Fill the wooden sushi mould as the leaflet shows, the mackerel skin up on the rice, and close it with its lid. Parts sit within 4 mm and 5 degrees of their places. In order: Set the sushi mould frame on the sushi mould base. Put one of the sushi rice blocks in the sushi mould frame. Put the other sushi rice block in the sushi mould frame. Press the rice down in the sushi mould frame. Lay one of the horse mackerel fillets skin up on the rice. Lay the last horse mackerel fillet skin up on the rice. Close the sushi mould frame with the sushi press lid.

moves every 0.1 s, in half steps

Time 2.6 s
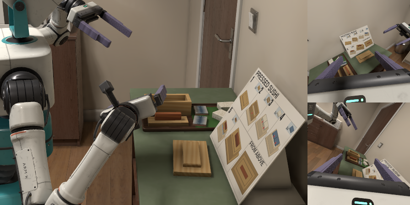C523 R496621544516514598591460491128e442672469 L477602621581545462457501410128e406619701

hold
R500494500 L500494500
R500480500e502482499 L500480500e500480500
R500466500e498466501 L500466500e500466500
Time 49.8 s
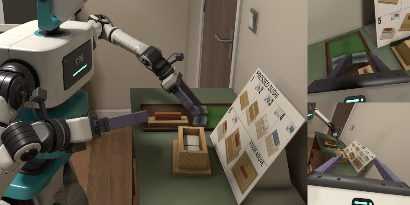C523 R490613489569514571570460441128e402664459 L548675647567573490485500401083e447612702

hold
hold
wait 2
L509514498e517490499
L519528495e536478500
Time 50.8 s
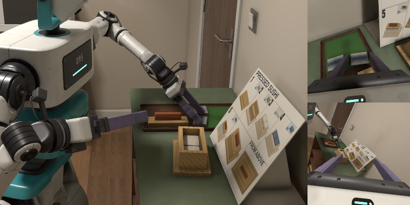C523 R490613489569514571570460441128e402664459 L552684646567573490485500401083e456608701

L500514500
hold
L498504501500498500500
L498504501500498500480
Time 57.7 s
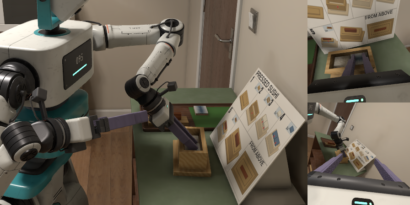C523 R490613489569514571570460441128e402663459 L539673569568573498498500400027e519599637

L500482500
L502474503500500500540
L501472514500500500540
L499474528500500500540
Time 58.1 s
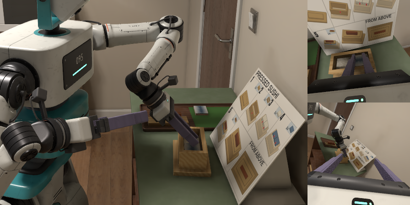C523 R490613489569514571570460441128e402663459 L539668571568573498498500400028e519597639

L500472536500500500540
L500472533500500500540
L501478524500500500540
L501488517500500500532e491488515
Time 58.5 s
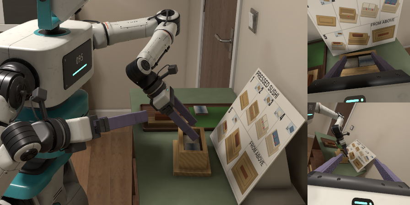C523 R490612489569514571570460441128e402663459 L539663577568573498497500400099e516594648

L500494510
L501498504500498500508
hold
L500500500
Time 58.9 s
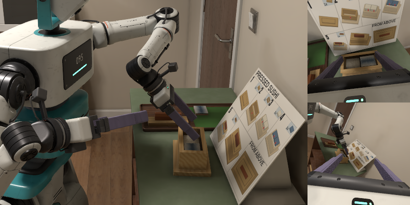C523 R490613489569514571570460441128e402663459 L540661579568573498498499400128e515592649

hold
hold
hold
L505500516501500502460
L513500536501500504460
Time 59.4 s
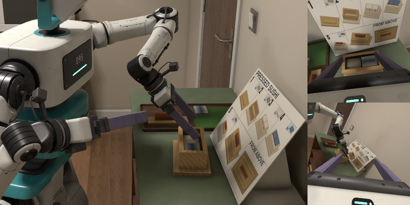C523 R490613489569514571570460441128e402663459 L540661581567574499498500400128e515592651

L520502558499500506460
L524502577499498506500
L526504592499498506500e438506596
L525506597501498504471e428506596
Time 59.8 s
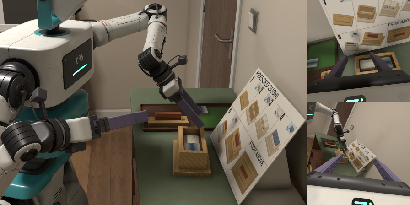C523 R490612489569514571570460441128e402663459 L546662599564577499499500400084e505593670

L522506597501498504500
L519508596501496502500
L519512599
L516514599500498497500
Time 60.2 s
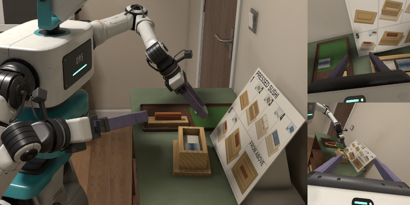C523 R490613489569514571570460441128e402663459 L550664621563577500501500400083e486599689

L512514600499496496500
L509516599501496494500
L506518599501498492500
L503520599501498492500
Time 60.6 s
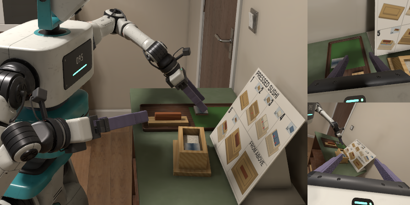C523 R490613489569514571570460441128e402663459 L552668643567574501503500400083e464606699

L500522598501496489500e404528516
L498522595502496486500e405526511
L496522589500498487500e416522502
L493520579501498489500e426516499
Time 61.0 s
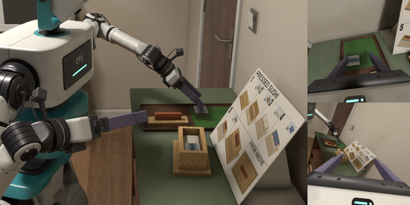C523 R490612489569514571570460441128e402664459 L552673664574568503505500400083e443611702

L496514556503498490500e450510498
L497508532501498494500
L498506517500500497500
L499504508
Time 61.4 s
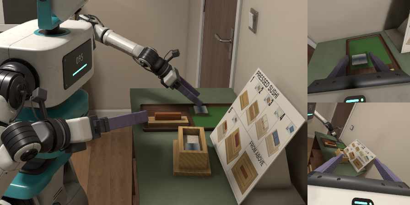C523 R490613489569514571570460441128e402663459 L551675670576564504505500400083e435612702

hold
hold
hold
L500498500
hold
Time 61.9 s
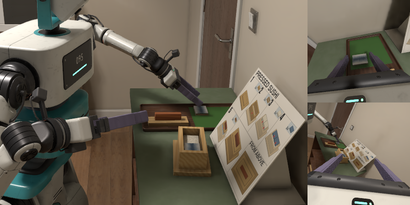C523 R490613489569514571570460441128e402663459 L551675671576564504505500400083e435612702

hold
hold
L511514501
L520528502
L517536502499500498500
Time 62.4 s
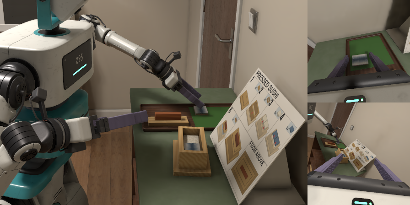C523 R489613489569514571570460441128e402663459 L553677671576564504505500400083e438612702

L511538501
L506534501
L502526499
L500514500
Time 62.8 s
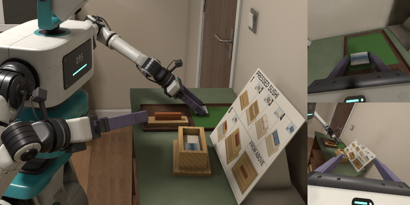C523 R490613489569514571570460441128e402663459 L555685671577564504505500400083e442613702

hold
hold
L498504501500500503480
hold
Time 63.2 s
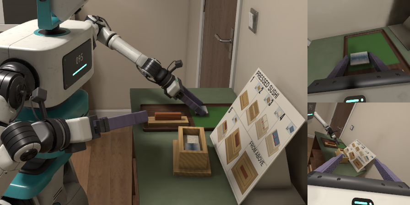C523 R490613489569514571570460441128e402663459 L555685671577564504505500400083e443613702

hold
hold
hold
L498504501500500500497
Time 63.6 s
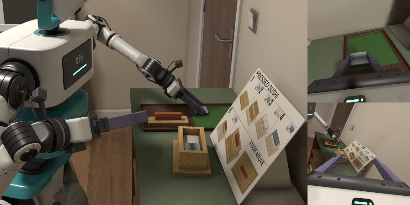C523 R490613489569514571570460441128e402663459 L555685671577564504505500400062e443613702

hold
hold
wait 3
L499488498
L499470493
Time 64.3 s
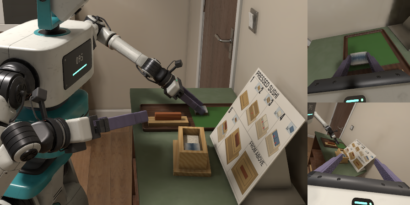C523 R490613489569514571570460441128e402663459 L555685671577564504505500400062e442613702

L504452469501500502500
L507446444504500502500
L508450423506500501500
L508458413507502499500
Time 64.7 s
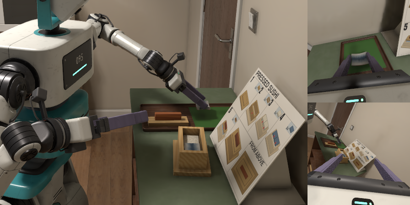C523 R490613489569514571570460441128e402663459 L556674660576565505505502400061e448611702

L507462408
L503468406506502501500
L496474404507502499500
L490478402507502499500
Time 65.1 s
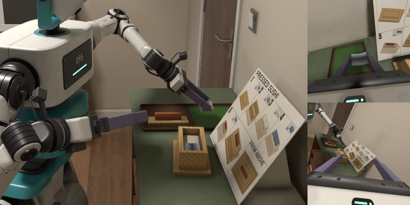C523 R490613489569514571570460441128e402663459 L556667639577564507503507400061e469604698

L485482403506502501500
L479486405506504501500
L474490404506504501500
L471492404507502499500
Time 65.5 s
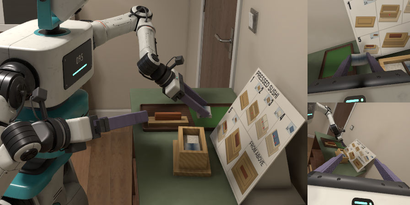C523 R490613489569514571570460441128e402663459 L552663620577564508501512401061e493599683

L466496405508502501500e599480390
L464498409507502502500e585474381
L467500415506502501500e568484382
L466502423506504501500e550498395
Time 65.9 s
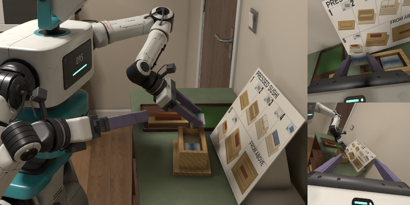C523 R490612489569514571570460441128e402663459 L544662597577563511500517402061e512595658

L473504445e529500420
L484500467502502499500e516492449
L492500483
L497502492
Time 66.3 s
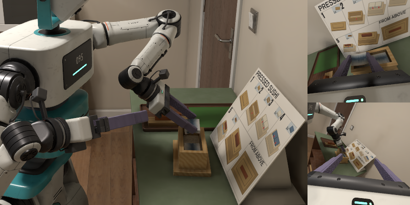C523 R490612489569514571570460441128e402663459 L540663589577563511498520402061e517594645

hold
hold
hold
hold
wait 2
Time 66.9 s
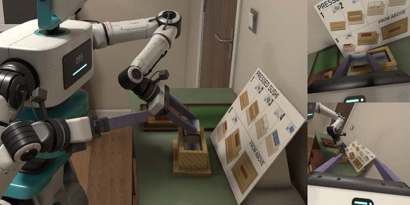C523 R490613489569514571570460441128e402663459 L539663588577563511498519402061e517594645

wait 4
L500502500
L500514500
L500526497
L500530497501500502500
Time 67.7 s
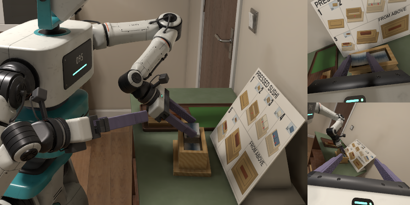C523 R490613489569514571570460441128e402663459 L539666588577563511498519402061e517596644

L500526500501500502515
L498514501500500500500
hold
hold
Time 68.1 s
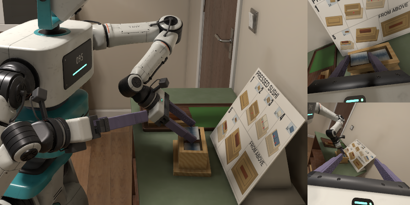C523 R490613489569514571570460441128e402663459 L539669588577563511498520402076e518598643

L500500500
hold
hold
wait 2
L500492500498500501500
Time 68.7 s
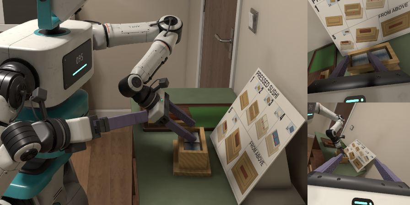C523 R490613489569514571570460441128e402663459 L539670588577563511498520402076e518598643

L501484502494498502460
L502492503485498507460
L504508505477498510460
L505512504477496510461
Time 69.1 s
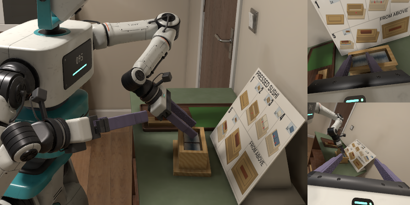C523 R490613489569514571570460441128e402663459 L540668589574568505499509400045e515598651

L501512502481498508500e483500543
L501514502488500504500
L500518500
L500518500
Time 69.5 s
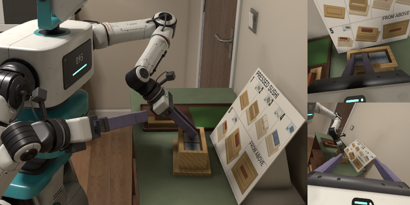C523 R490613489569514571570460441128e402663459 L540671589571571500500500400027e513599657

L499512498
L498506497
L495502496500502500500
L494502495
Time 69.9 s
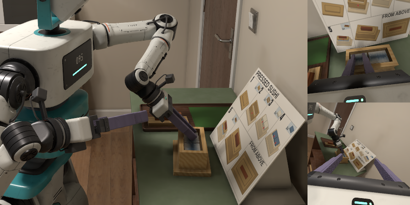C523 R490612489569514571570460441128e402663459 L540673588571570500500500400027e514600656

L494502495501502502500
hold
hold
L501502502
